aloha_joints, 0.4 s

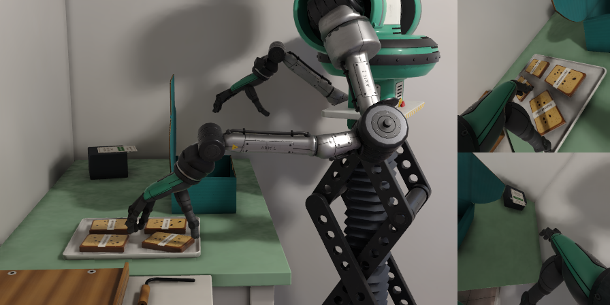R joints 4 13 -22 129 0 -92 21, 404 -109 174, 1 -1 -100, 100 9 1, 96, tips 15 -36 106, 21 130 107, 4 130 109, -13 131 105, -31 125 83. L joints -33 17 46 108 53 -60 -31, 252 525 42, 1 0 -100, -99 -13 -1, 96, tips 15 17 120, 21 -109 123, 4 -112 122, -13 -112 119, -28 -108 100. Torso joints 407. Base. Camera -393 1464 460, 46 -86 -22, -88 -47 0
[-0.568, 0.304, 0.799, 1.882, 0.927, -1.047, -0.539, 1.00, 0.015, 0.017, 0.120, 0.021, -0.109, 0.123, 0.004, -0.112, 0.122, -0.013, -0.112, 0.119, -0.028, -0.108, 0.100, 0.067, 0.219, -0.390, 2.253, -0.002, -1.605, 0.365, 1.00, 0.015, -0.036, 0.106, 0.021, 0.130, 0.107, 0.004, 0.130, 0.109, -0.013, 0.131, 0.105, -0.031, 0.125, 0.083, 0.407, 0.000, 0.000, 0.000]

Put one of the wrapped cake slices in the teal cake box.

[-0.547, 0.302, 0.765, 1.817, 0.926, -1.001, -0.581, 1.00, 0.015, 0.011, 0.123, 0.021, -0.099, 0.125, 0.004, -0.105, 0.126, -0.013, -0.103, 0.121, -0.028, -0.102, 0.104, 0.066, 0.220, -0.389, 2.254, -0.001, -1.605, 0.365, 1.00, 0.015, -0.036, 0.106, 0.021, 0.130, 0.107, 0.004, 0.129, 0.109, -0.013, 0.130, 0.105, -0.031, 0.125, 0.084, 0.407, 0.000, 0.000, 0.000]
